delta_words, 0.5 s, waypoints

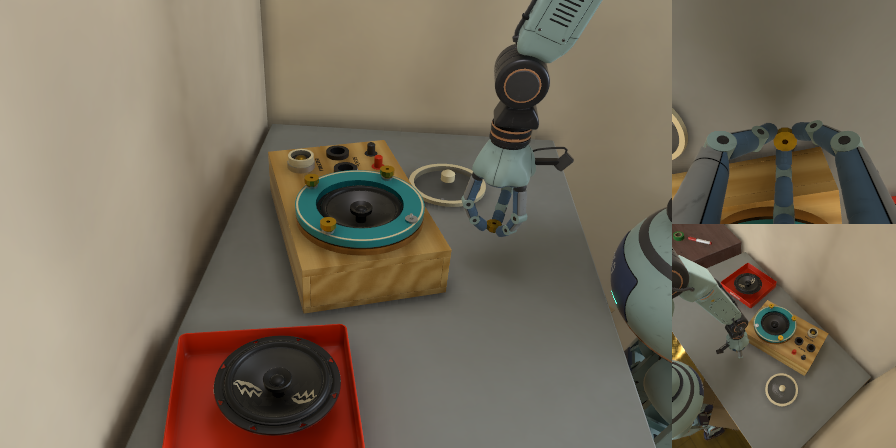R 260 596 853, 0 100 0, -51 0 -86, 19, tips 0 -17 146, 15 9 146, -15 8 146. Base. Camera 688, 0 58 82, 100 -1 0

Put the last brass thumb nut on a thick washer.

R left 49 up 68 near 11 ccw 48 close 15t500510496i489493494m511493494 B500500500
